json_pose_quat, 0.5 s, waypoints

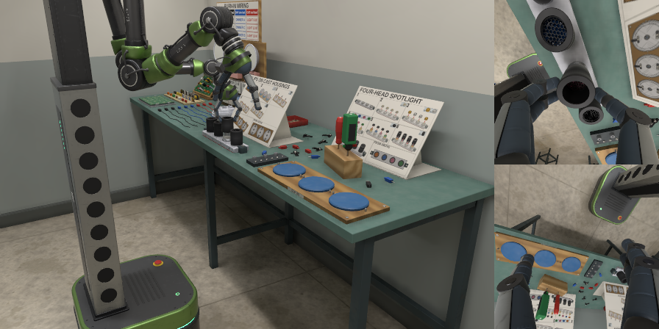R 279 -479 1128, 4 14 -99, -46 88 10, 126, tips 0 -75 146, 12 74 147, -12 74 147. L 520 89 923, -3 1 -100, 89 -45 -3, 47, tips 0 32 145, 12 -32 147, -12 -32 146. Base. Camera -295 -1602 1380, 45 83 -34, 88 -48 -2
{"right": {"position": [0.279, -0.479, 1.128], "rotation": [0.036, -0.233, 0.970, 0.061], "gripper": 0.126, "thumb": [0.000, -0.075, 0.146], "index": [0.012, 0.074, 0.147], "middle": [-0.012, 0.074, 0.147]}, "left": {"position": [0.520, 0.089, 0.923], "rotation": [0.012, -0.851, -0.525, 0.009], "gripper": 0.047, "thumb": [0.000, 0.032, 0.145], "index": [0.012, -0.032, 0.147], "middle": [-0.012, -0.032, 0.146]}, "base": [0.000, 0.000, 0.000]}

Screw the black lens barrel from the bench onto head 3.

{"left": {"position": [0.519, 0.089, 0.909], "gripper": 0.032, "thumb": [0.000, 0.017, 0.142], "index": [0.012, -0.019, 0.144], "middle": [-0.012, -0.020, 0.144]}}
